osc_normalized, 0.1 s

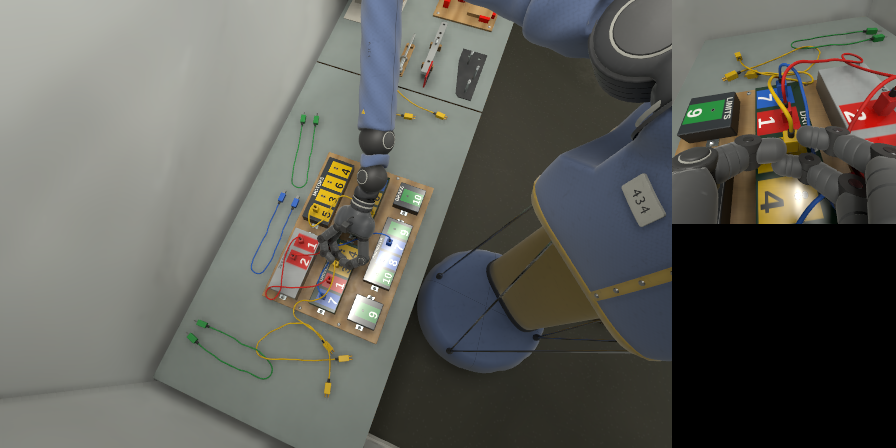R 556 -264 920, 58 51 -64, 57 -81 -13, 0, tips 0 -9 158, 15 21 161, -15 -1 158. Base. Camera 607 -16 2005, -8 -31 -95, -92 38 -5

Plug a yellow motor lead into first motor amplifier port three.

[0.000, 0.000, -0.004, 0.000, 0.000, 0.000, 1.00, 0.000, 0.000, 0.000, 0.000, 0.000, 0.000, 0.000, 0.000, 0.000, 0.000, 0.000, 0.000]
